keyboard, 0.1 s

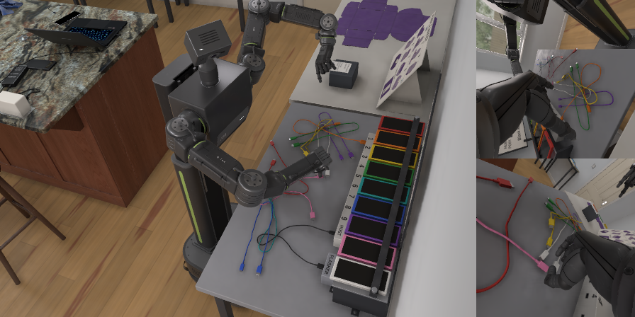R 166 1334 1208, 14 99 2, 4 -2 100, 12, tips 14 22 90, 14 57 92, 5 37 63, -9 34 55, -18 33 50. L 239 1155 1581, 32 91 -25, 68 -4 73, 61, tips 13 11 103, 13 -89 104, 5 -37 63, -8 -34 56, -18 -33 50. Base. Camera 1370, -8 71 70, 99 11 0

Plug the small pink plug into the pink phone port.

R> f8 i1 x1
